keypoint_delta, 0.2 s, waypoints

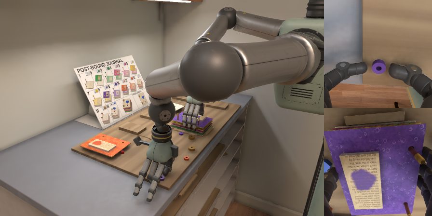R 156 458 1016, 1 100 0, -52 1 -86, 111, tips 0 -66 145, 23 64 147, 0 63 147, -23 63 147. L 3 500 648, 0 100 0, 52 0 86, 27, tips 0 23 129, 23 -102 129, 0 -22 131, -23 -103 129. Base. Camera 1373, 0 37 93, 100 -1 0

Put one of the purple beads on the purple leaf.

R500500500493500487508499513t500503501i500498501m500497501r500498501 L500502500498500496503500503t500497500i500501500m500502500r500500500 B500500500
